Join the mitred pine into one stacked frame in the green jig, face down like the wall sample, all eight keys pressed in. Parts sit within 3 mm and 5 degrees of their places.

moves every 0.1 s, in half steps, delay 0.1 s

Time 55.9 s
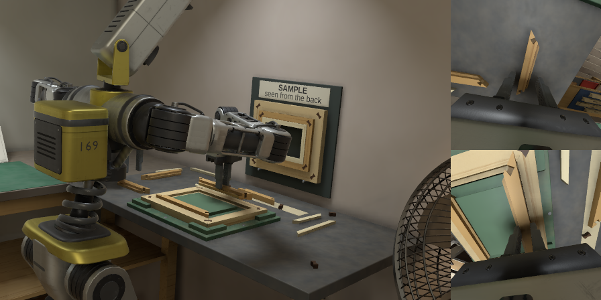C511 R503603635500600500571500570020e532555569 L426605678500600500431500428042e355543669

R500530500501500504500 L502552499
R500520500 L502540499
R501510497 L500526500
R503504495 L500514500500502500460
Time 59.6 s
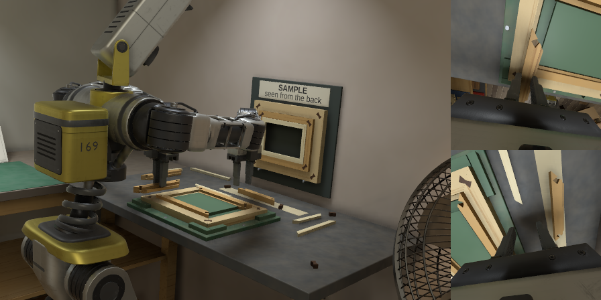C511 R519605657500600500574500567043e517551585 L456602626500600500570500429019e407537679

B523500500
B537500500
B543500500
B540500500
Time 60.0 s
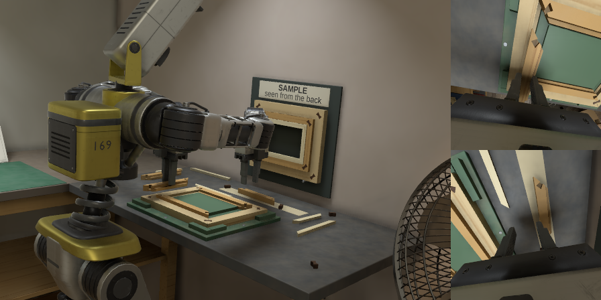C511 R528605665500600500574500567043e523551591 L464602634500600500570500429019e413537685

B527500500
hold
hold
hold
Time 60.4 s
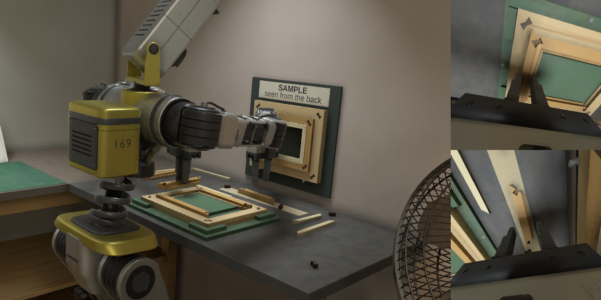C511 R535605672500600500574500567043e532551600 L471602641500600500570500429019e422537694

hold
hold
hold
L500502500
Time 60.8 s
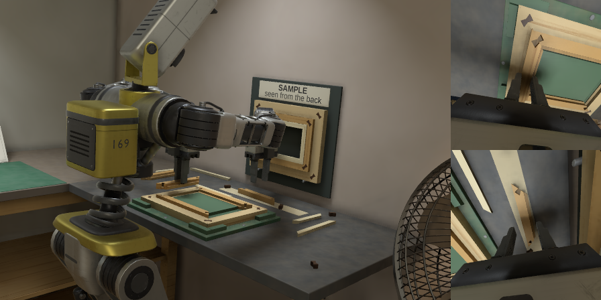C511 R534605671500600500574500567043e531551599 L471602641500600500570500429019e422537693

L500506500
L500506500
hold
hold
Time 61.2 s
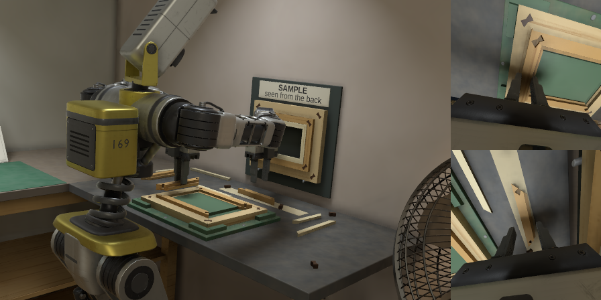C511 R534605671500600500574500567043e531551599 L471603641500600500570500429019e422538693

R499526498 L500512500
R499550498500502500500 L500524500
R499554498 L502524499
R500540500 L502516499
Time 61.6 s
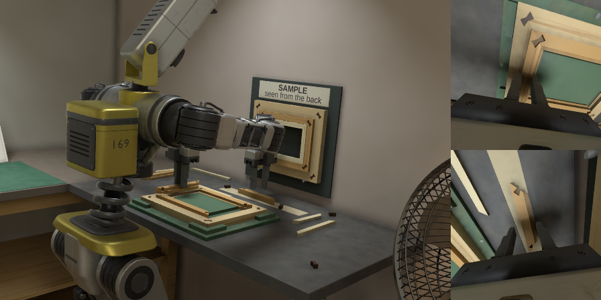C511 R534612671500600500575500566043e531554599 L471606641500600500570500429019e422540693

R500526500 L501510497
R500514500500500500460 L503508497
R500506500500500500460 L503510497
R500502500500500500466 L500510500
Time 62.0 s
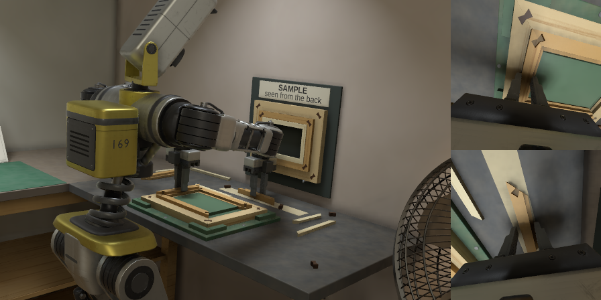C511 R534617671500600500575500566021e530557599 L471608640500600500570500429019e423541693

L499510503
L497510503
L498506501
hold
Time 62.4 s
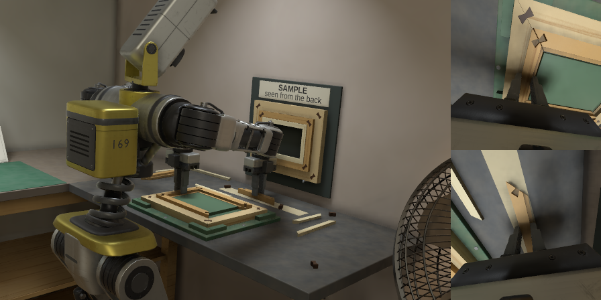C511 R534617671500600500575500566020e530557599 L471610640500600500570500429019e423543693

L500502500
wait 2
R500478500
R499456498500498500500 L500502500500500500512
R495442483500486500500
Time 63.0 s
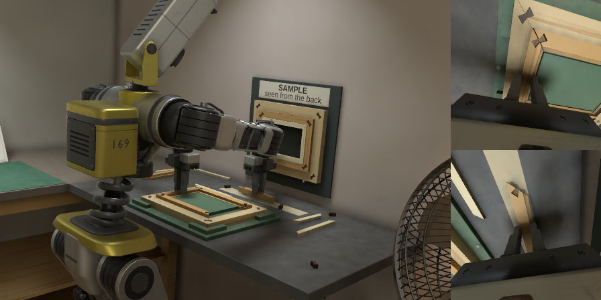C511 R534614671500600500575500566020e530557599 L471610640500600500570500429019e423543693

R486444461498472501500
R479450433500458500500e565482448
R473460414500444500500e569492432
R468474397498432501500e565498425
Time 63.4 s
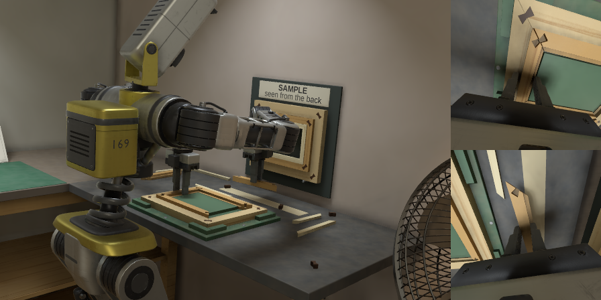C511 R530603660501600500556499583020e540553591 L471611640500600500570500429031e423543693

R462486386498424501500
R458494379498420501500 L500484500
R457500377498418501500 L500466500500502500510
R460504378498418501500 L510470505500506500500
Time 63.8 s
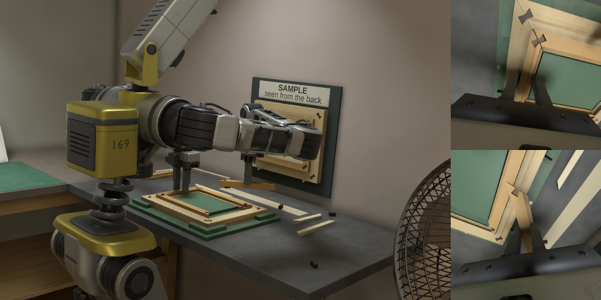C511 R521599636501600501503499600020e552553574 L471608640500600500570500429031e423542693

R458508379496418501500 L525484513500512500500
R461512389496424501500 L545490524500522500500
R466514399498432501500 L564490530501532497500e531488492
R474510424498448501500 L580488534503540497500
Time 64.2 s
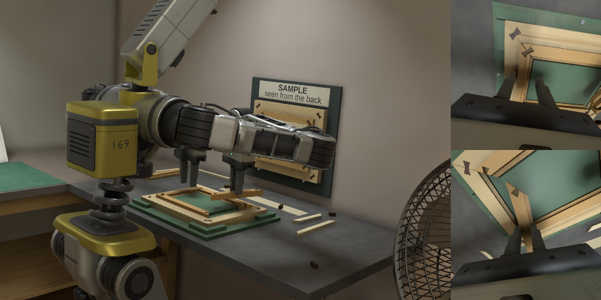C511 R512601611501600500447500585020e558555558 L478604644501600500560500420041e425540693

R482504449499466503500 L590490533503544497500
R490504474499482503500 L599492530501544497500
R498506492 L606494523501544497500
L616498514503544497500
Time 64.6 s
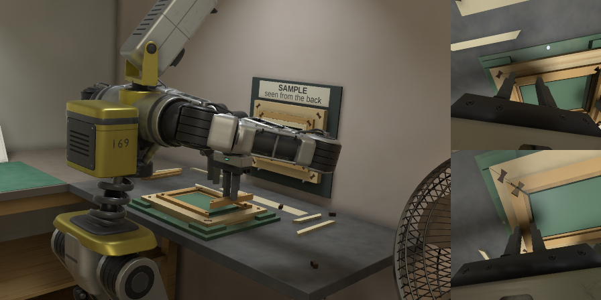C511 R509602602500600500430500571020e559556551 L499602650502600501532500405041e436538690

L624502507505544496500
L630504499505544496500
L634506493503544497500
L625508490504540499500
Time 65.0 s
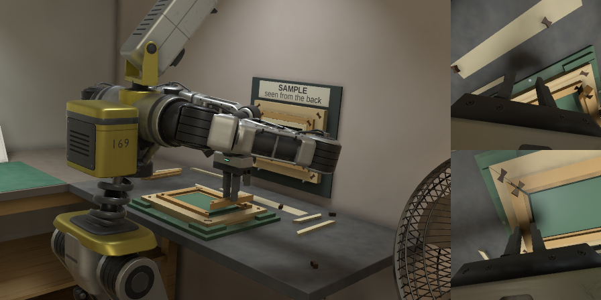C511 R509603602500600500430500571020e559556551 L526602651504600502499502400041e455540679

L607508487504534499500
L589506489503526497500
L567506492503518497500
L542506495503512497500
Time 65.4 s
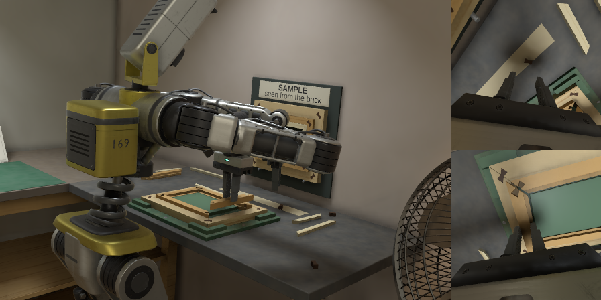C511 R509603602500600500430500571020e559556551 L548604648505600503476504403041e472543660

L518506498501506497500
L504506501
hold
hold
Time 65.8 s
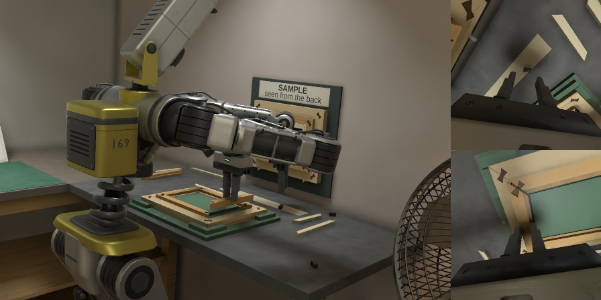C511 R509603602500600500430500571020e559556551 L551605647506600503472505404041e476545653

hold
R499514498 L499532498
R499524498 L499562496
R500522500 L499562496
R500516500 L500542500
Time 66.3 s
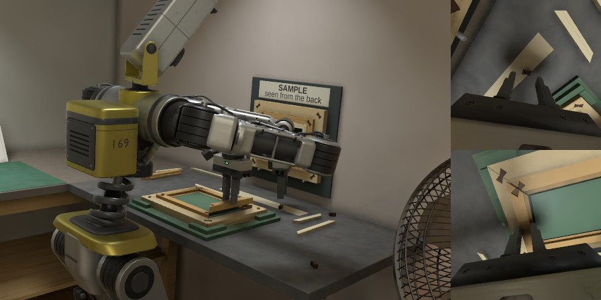C511 R509605602500600500430500571020e559557550 L551612647506600503473505404041e477549652

R496512501 L498526501
R497508503 L500514500500500500460
R497508503 L501506502500500500460
R500510500 L500502500500500500460
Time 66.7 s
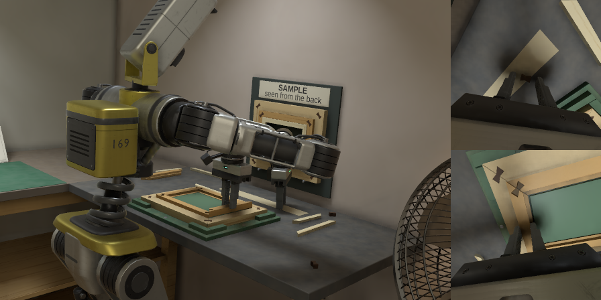C511 R508608602500600500430500571020e559559551 L551618647506600503473505404039e477552651

R502512499
R501510497
R501506497
hold
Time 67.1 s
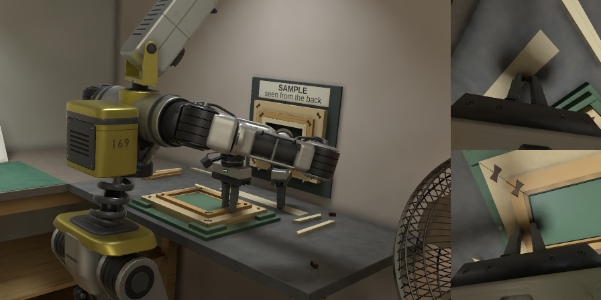C511 R509610602500600500430500571020e559560550 L551619647506600503473505404018e477552651

hold
R500500500
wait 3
R500500500500500500512
hold
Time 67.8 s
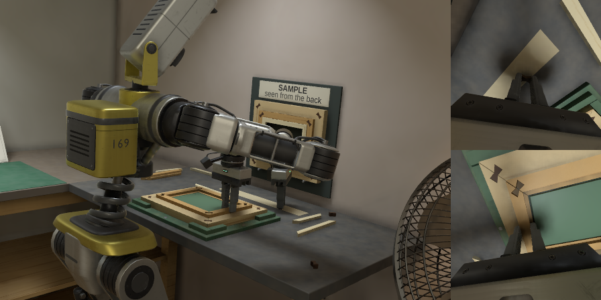C511 R509610602500600500430500571021e559560550 L551619647506600503473505404018e477552651

hold
hold
R500494500 L500492500
R500476500 L500472500
R506466494500502500510 L494452500500504500500
